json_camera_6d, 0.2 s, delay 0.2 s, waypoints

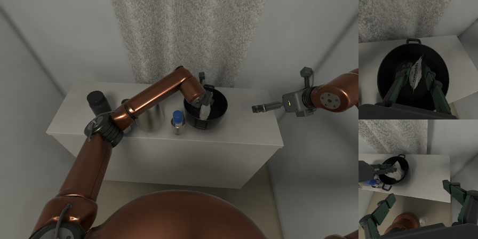R 353 -57 722, -17 3 98, 95 -25 17, 138. L 135 -99 935, 32 2 95, 86 41 -30, 42. Camera 848, 0 -58 -81
{"right": {"position": [0.353, -0.057, 0.722], "rotation": [-0.247, -0.969, -0.017, 0.954, -0.246, 0.173], "gripper": 0.138}, "left": {"position": [0.135, -0.099, 0.935], "rotation": [0.393, -0.912, -0.117, 0.863, 0.409, -0.296], "gripper": 0.042}}

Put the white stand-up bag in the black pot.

{"right": {"position": [0.352, -0.057, 0.723], "rotation": [-0.247, -0.969, -0.009, 0.955, -0.245, 0.167], "gripper": 0.138}, "left": {"position": [0.110, -0.095, 0.867], "rotation": [0.396, -0.912, -0.111, 0.862, 0.411, -0.296], "gripper": 0.082}}
